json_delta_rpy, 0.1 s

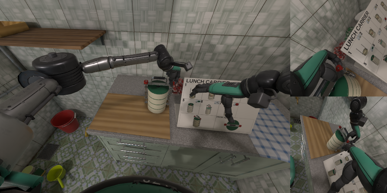R 376 -198 1182, 0 0 -100, 73 68 0, 96, tips 15 -33 109, 21 126 110, 3 127 111, -13 127 108, -30 122 87. L 569 -76 1140, 1 -6 -100, -86 51 -4, 16, tips 17 -31 124, 24 -60 124, 6 -64 125, -10 -42 56, -22 -41 51. Base. Head 8 45. Camera 81 11 1505, 70 10 -71, 14 -99 0

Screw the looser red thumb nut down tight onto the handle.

{"left": {"position": {"x": 0.2, "y": 0.1, "z": 0.6}, "rotation": {"roll": 0.0, "pitch": -0.2, "yaw": -6.0}, "grip": 0.01}}
